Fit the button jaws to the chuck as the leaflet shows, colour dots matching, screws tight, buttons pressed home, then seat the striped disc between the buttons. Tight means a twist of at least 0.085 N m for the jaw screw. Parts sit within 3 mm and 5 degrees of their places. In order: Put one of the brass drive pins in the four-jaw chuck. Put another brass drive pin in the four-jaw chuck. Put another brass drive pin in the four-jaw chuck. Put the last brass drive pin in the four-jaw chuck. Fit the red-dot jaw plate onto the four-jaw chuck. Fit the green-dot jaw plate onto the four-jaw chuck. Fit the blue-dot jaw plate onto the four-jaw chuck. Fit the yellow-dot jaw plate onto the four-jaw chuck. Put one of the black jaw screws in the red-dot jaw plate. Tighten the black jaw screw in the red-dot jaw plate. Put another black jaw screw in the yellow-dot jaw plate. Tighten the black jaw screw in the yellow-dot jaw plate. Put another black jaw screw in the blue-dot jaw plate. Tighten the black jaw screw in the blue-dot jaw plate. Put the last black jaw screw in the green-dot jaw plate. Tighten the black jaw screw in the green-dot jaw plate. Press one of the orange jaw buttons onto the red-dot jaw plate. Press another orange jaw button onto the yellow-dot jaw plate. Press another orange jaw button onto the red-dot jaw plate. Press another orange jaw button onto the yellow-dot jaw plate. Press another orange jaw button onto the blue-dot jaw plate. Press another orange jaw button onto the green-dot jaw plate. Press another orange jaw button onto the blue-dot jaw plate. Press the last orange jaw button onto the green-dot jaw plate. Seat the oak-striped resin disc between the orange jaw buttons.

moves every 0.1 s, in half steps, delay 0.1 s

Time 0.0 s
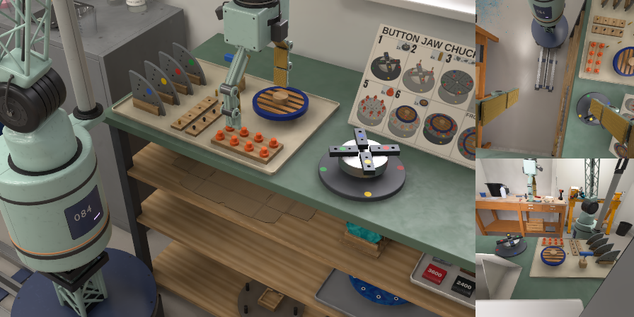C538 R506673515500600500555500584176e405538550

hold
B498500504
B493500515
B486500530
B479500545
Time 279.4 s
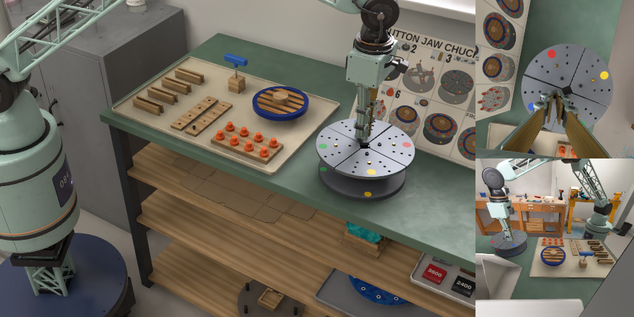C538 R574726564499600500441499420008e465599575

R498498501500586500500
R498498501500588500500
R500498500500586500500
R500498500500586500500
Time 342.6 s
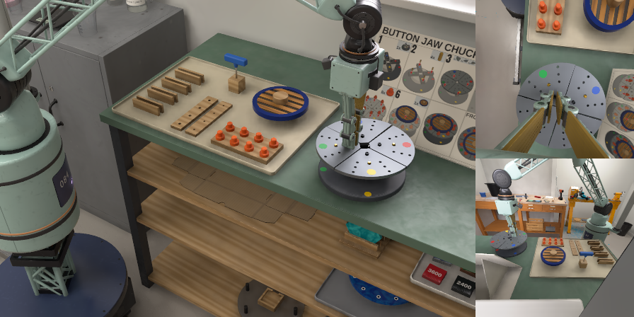C538 R565726554501600500565499576007e458591569

R500500500502586499500
R500500500502588499500
R500500500502588499500
R500500500500588500500
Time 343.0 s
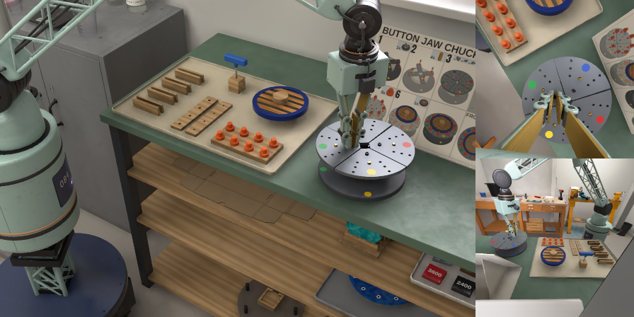C538 R565726554501600501597499526008e458591569

R500500500500584500500
R501500502501556502500
hold
R500500500
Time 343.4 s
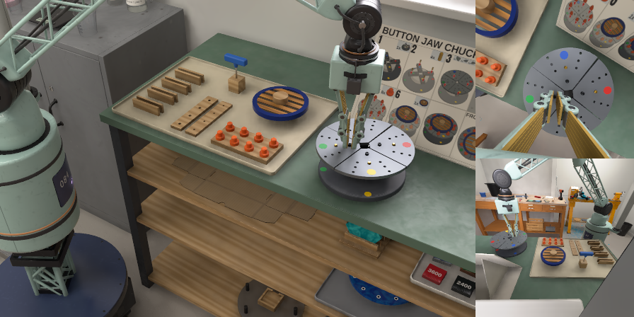C538 R565726554500600500596500472008e458591569

R500500500499500498500
hold
hold
R500500500500528500500
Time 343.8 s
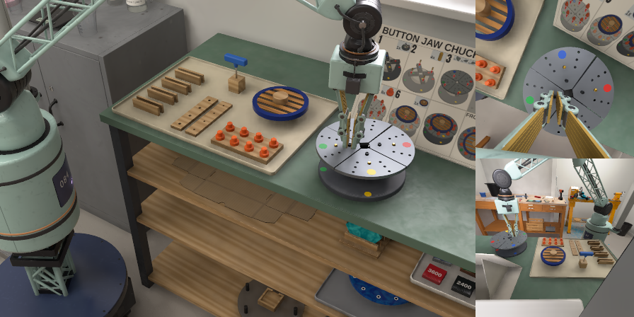C538 R565726554501600500595499470008e458591570

R500500500500556500500
R500500500500572500500
R500500500500568500500
R500500500500544500500
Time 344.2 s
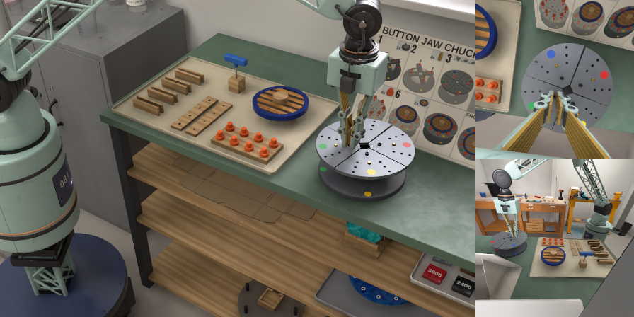C538 R565726554500600500581499441008e458591570

hold
hold
hold
R500500500500500500518
hold
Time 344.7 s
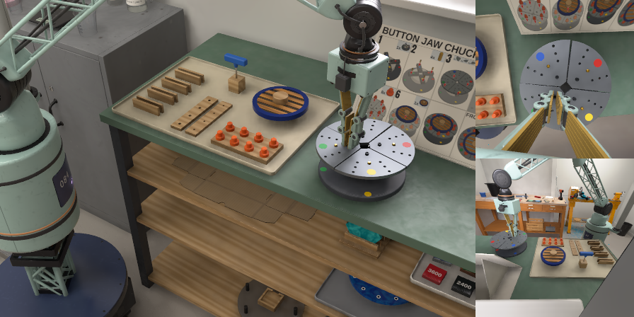C538 R565726554500600500568499427008e458591570

hold
hold
hold
hold
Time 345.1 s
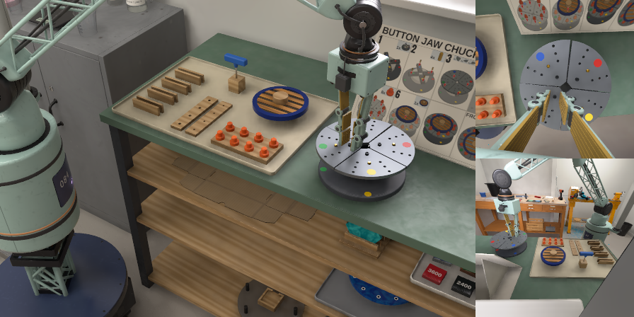C538 R565726554500600500568499427026e458591570

R498490501
R498472501
R489460506
R474462515
R451478530500502500500
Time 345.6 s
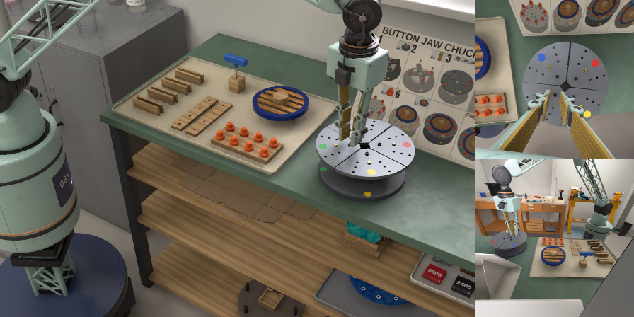C538 R564721555501600500568499427026e456589570

R430494541
R414508551501502502500
R409514555
R407514555
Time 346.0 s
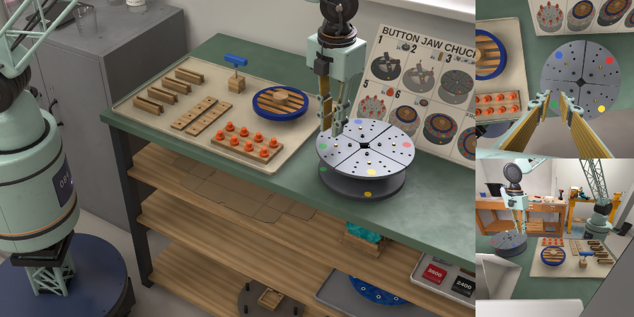C538 R551719562502600499567499426026e447578574

R406514553
R408516553501502504500
R409520555
R419532547
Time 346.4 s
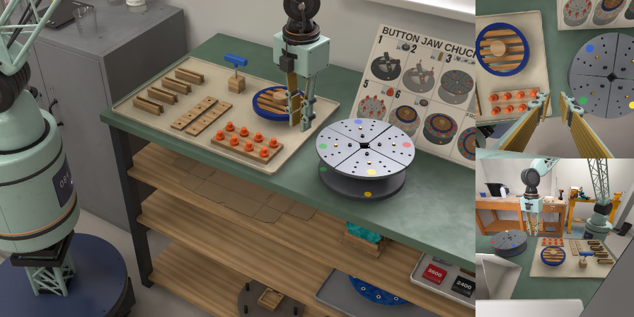C538 R532722573502600499567498426026e435567580

R435552537
R458568525
R477572512
R493560504
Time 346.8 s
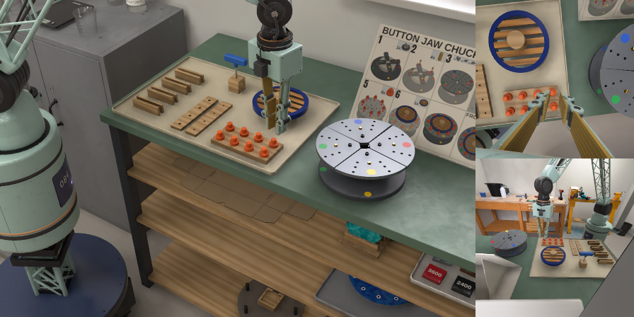C538 R518732581502600499566498425026e432565584

R500544500
R500526500
R500510500500502500500
hold
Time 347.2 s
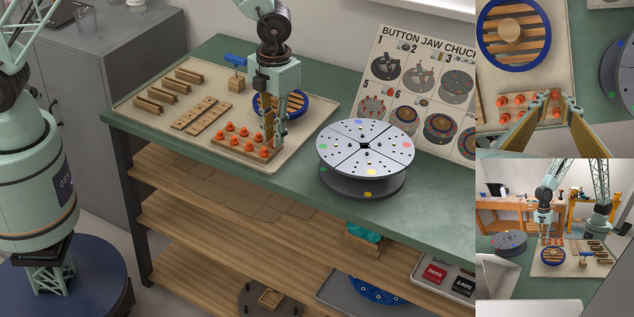C538 R517742581500600500567500425026e438569584

hold
R500500500
R500500500500500500474
hold
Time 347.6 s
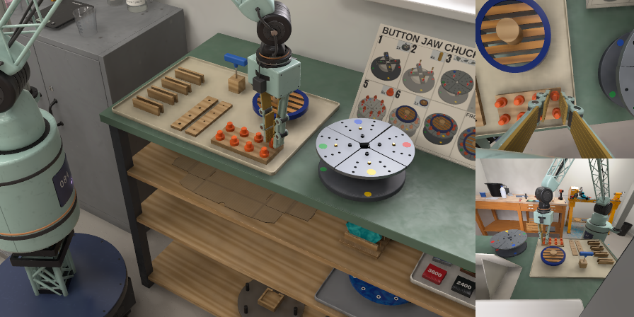C538 R517742581500600500566500425026e438569584

R500500500
hold
hold
hold
R500488500
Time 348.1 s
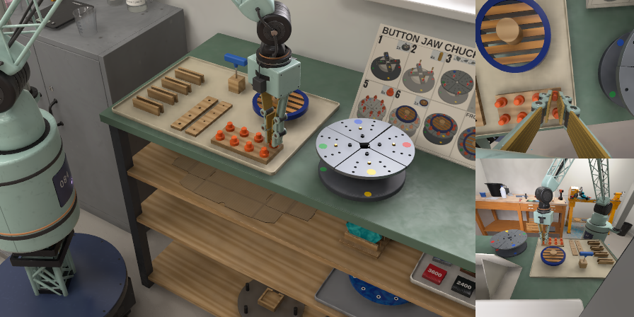C538 R517742581500600500566500425014e438569584

R500470500
R508442497
R518418492
R536408481
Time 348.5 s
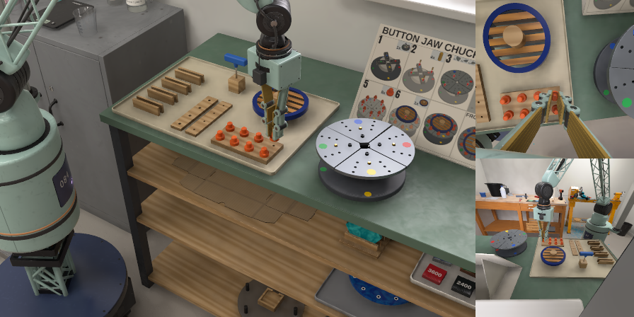C538 R518734581501600499566499425014e435567584

R560416471
R584442461
R598464453
R605482449
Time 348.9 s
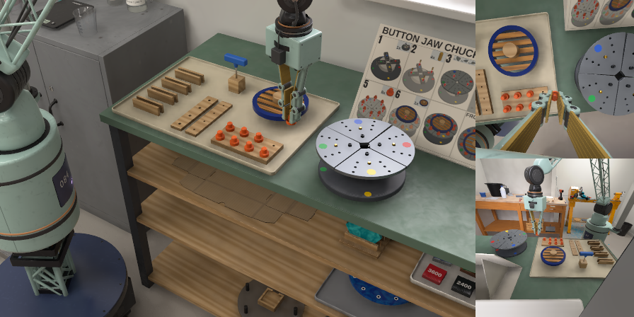C538 R531718575499600500566500425014e433565582

R609488448
R607492448
R608492450
R608492450
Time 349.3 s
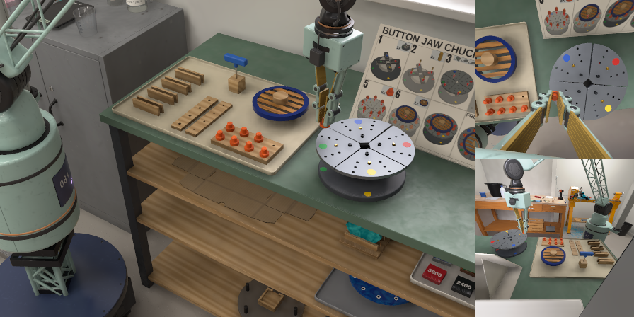C538 R552715565498600500566502425014e447577576

R609492448
R608492446
R609494448
R602494452
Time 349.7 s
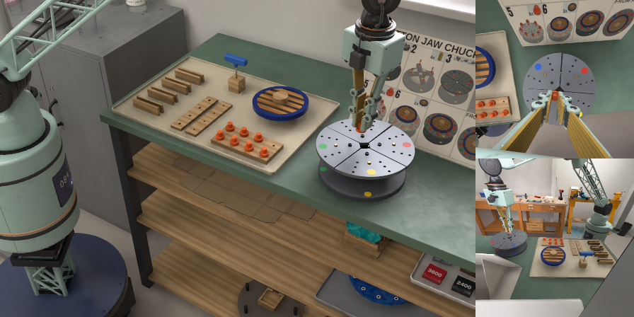C538 R574712555498600500566502425014e461594571

R593498455499498496500
R580508462
R564526470
R546546480
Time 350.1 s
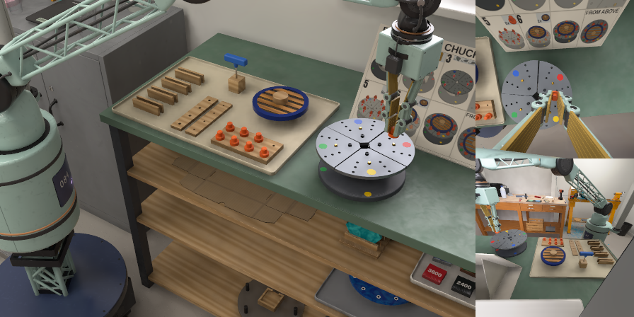C538 R592711547498600500567501426014e475616566

R526548489
R511538496
R502520499
hold
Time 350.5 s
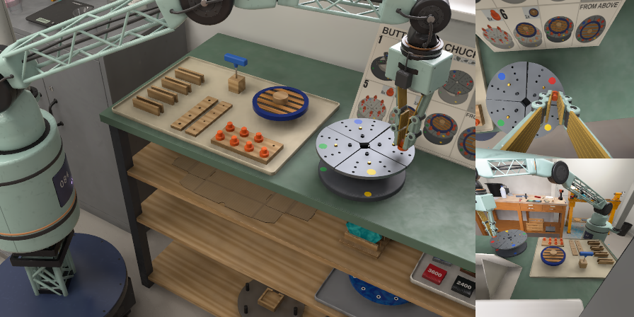C538 R596720545499600500567501426014e481628564

hold
hold
R497510499
R497518499
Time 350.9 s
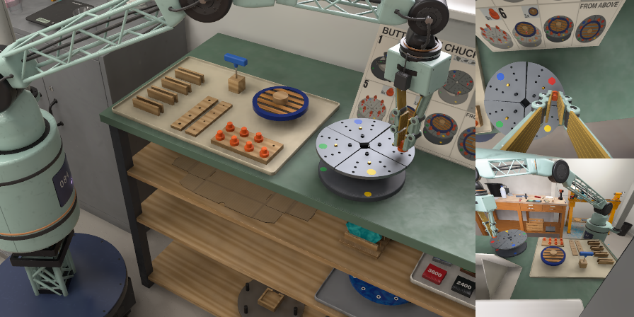C538 R596720545500600500567500425014e480627564

R498520501
R500516500
R500520500
R500524500
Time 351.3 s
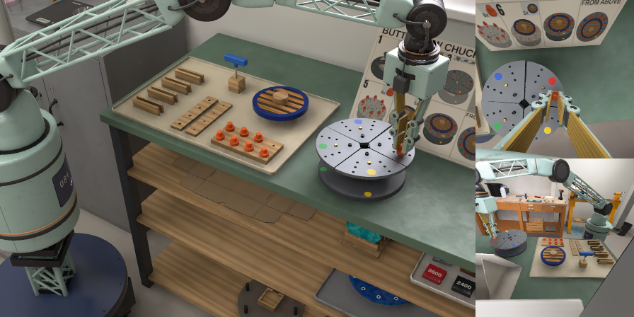C538 R596722545500600500567500425014e480626564

hold
hold
R500506500
R500498500
R500496500
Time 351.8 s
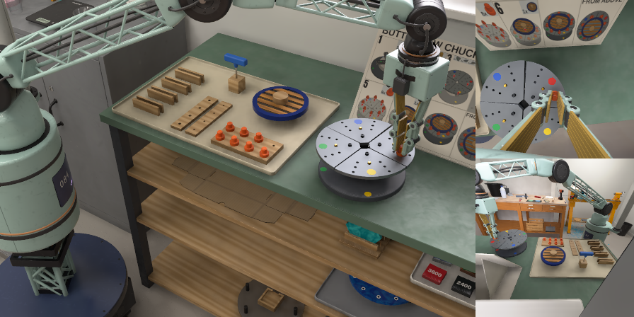C538 R596723545500600500567500425014e480627564

hold
hold
R500494500500500500512
hold
hold
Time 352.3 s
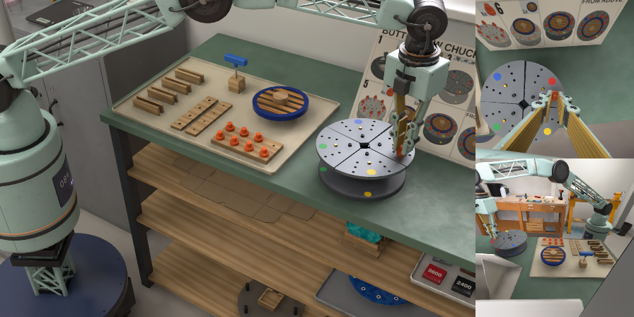C538 R596723545500600500567500425015e480627564

hold
hold
hold
R500490500
